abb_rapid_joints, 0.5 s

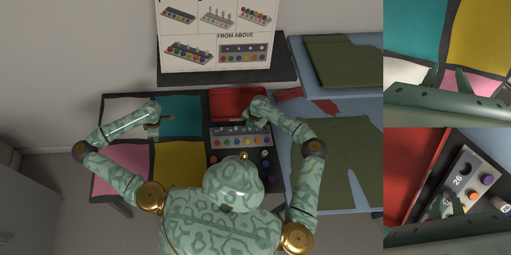R joints 117 12 -112 70 132 -89 107, 622 -67 45, 1 0 -100, -45 -90 0, 21. L joints 111 78 -89 124 132 -115 12, 439 356 97, 0 0 -100, -95 -31 0, 43. Torso joints 171. Base. Camera -35 61 1197, 45 12 -89, 26 -96 0
T_ROB_R: MoveAbsJ [117.0,11.5,-112.3,70.1,132.0,-88.7,107.1], vmax, fine, tool0;
T_ROB_R: g_MoveTo 21.1;
T_ROB_L: MoveAbsJ [110.8,78.2,-88.7,123.7,131.5,-115.0,11.9], vmax, fine, tool0;
T_ROB_L: g_MoveTo 42.8;
Set_torso [171.4];
Set_base [0.0,0.0,0.0];

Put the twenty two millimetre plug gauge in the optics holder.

T_ROB_R: MoveAbsJ [116.9,11.4,-112.3,69.8,132.0,-88.8,107.0], vmax, fine, tool0;
T_ROB_R: g_MoveTo 36.0;
